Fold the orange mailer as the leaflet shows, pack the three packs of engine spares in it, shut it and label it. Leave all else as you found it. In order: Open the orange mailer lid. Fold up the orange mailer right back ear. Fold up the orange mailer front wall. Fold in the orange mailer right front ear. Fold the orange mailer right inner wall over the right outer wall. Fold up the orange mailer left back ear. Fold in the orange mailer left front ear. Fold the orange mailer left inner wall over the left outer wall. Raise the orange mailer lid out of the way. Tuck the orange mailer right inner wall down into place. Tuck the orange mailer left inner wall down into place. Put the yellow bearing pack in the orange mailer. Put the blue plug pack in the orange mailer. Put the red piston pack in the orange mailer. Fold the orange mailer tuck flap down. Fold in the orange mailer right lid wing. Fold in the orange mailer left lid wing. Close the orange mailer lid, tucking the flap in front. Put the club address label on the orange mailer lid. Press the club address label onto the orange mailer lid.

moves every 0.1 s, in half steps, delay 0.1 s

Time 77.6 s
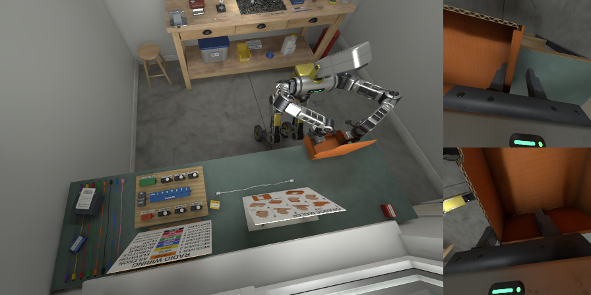C567 R652765372497600500518500402069e589695400 L710766371502600500599498514038e762712419

R474512493 L524510501
R474520493 L524516501
R474524495 L524518501502498494506
R474526495 L524520503
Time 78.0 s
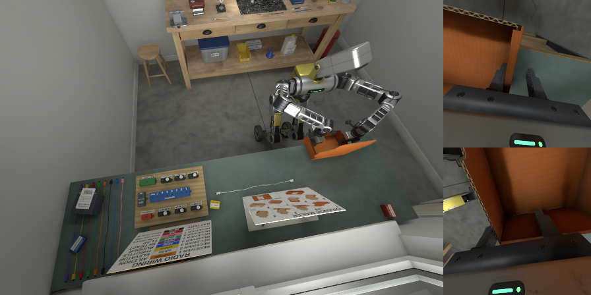C567 R652766372498600500519500402069e588696400 L710767371502600500599498514038e763712419

R474532495 L524522501
R474538495 L524528501
R472542495 L524536501
R472542495 L524540501
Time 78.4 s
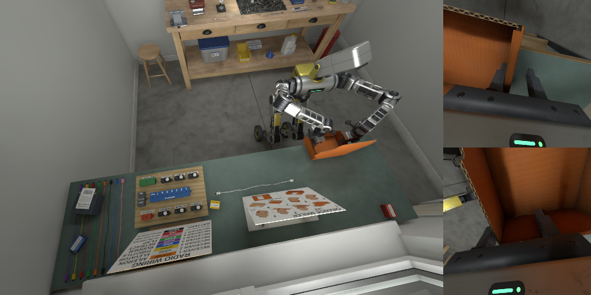C567 R652768372498600497519498402069e588696400 L710768371501600499599499514038e763713420

R472536495 L526532501
hold
R472526497 L524524501
hold
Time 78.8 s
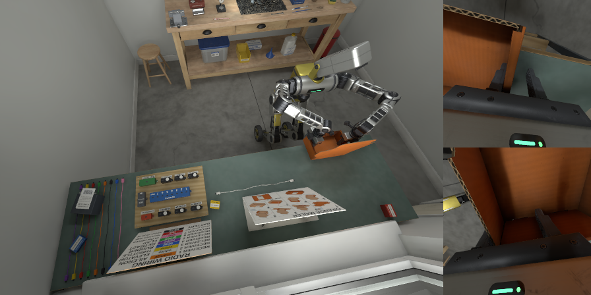C567 R652770372498600497519497402069e588697399 L710770371501600499599499514038e764714419

R474522497 L524522501
R480516499 L518512501
R486508497 L512504497
R489502488 L511500487
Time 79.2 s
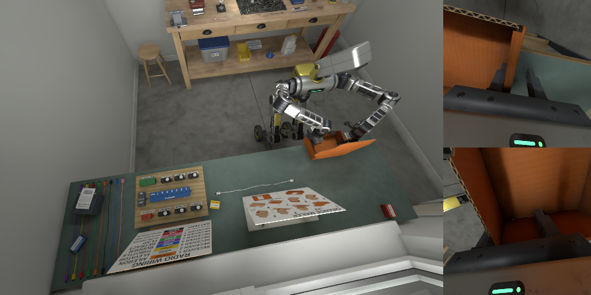C567 R652770372497600497519498402069e589697399 L710771371501600499599499514037e763714419

R495500478 L509496478
R501500484 L499496482
R504498494 L488488493
R510498502 L486450497
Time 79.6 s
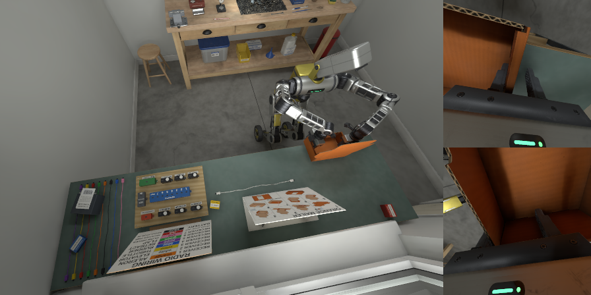C567 R652770369495600500516501401069e591698398 L710770367504600501599496515035e760714417

R514490503 L494412500498500500540e486456505
R510452502 L509404512494492496540e499446520
R500410502498500502511 L519412525490480492528
R476396511496492508500 L534428544481464489500
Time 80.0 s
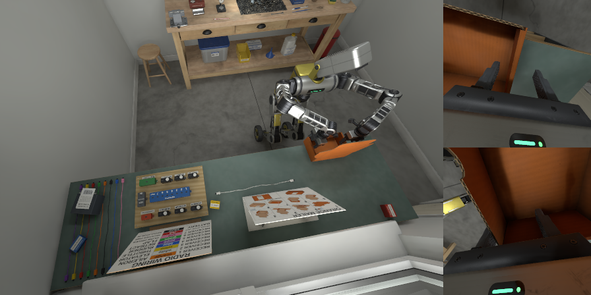C567 R654765369494600500515501401069e593696399 L709754368506600499598495517074e758706419

R453404520493480514500e476452539 L547442562473452485500
R425420529489468523500e460452550 L555448570471446481500
R404430539485460531500 L555448570471446481500
R396434541484458535500 L553448570471446481500e521448573
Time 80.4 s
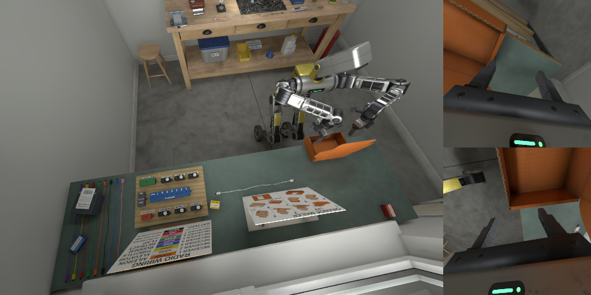C567 R645744373484598493529498404080e588686407 L719740380519597485586491549080e766697430

R396434541484456537500 L555446572473446481500e510434584
R396434541484456537500 L555444574473446481500e502436586
R406438538485460533500 L551450568473448483500e500452578
R441462523491476520500 L532470543484468491500e500476546
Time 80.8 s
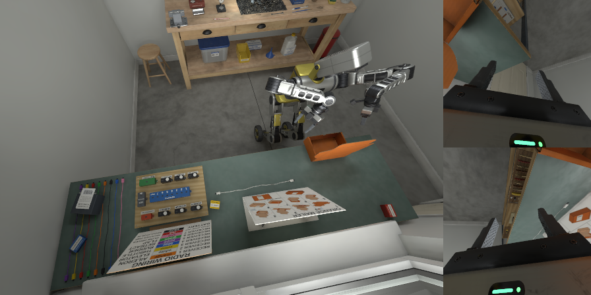C567 R622729382465589472559498419080e573681421 L731728396540588476558495581080e769685448

R480488507
hold
R502502500500500502500 L500502498
R500500500
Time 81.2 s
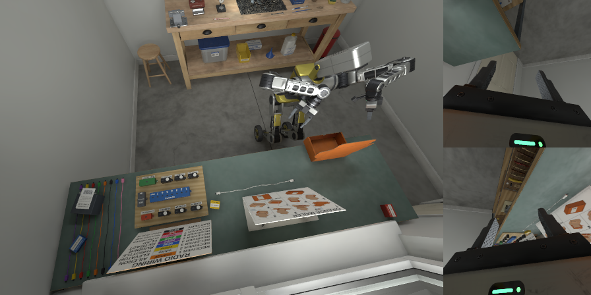C567 R615724385461585465567500426080e567682426 L735725401547585476546499589080e770682454

L500500500
B500500497
B500500490
B500500482
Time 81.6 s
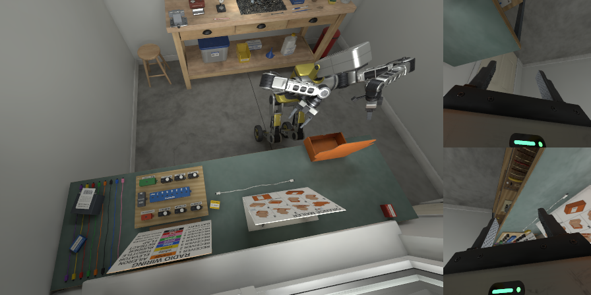C567 R614724385460584464567501426080e567681426 L735725401547585476547499589080e769682453

B500500476
R498500500 B500500469
B500500462
L498500498 B500500456
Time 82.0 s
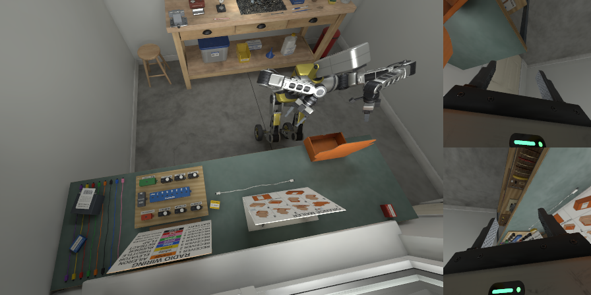C567 R607724389458585467562501421080e564682433 L729725396545585473553499585080e767682446

B500500450
B500500445
R500500502 B500500439
B500500435
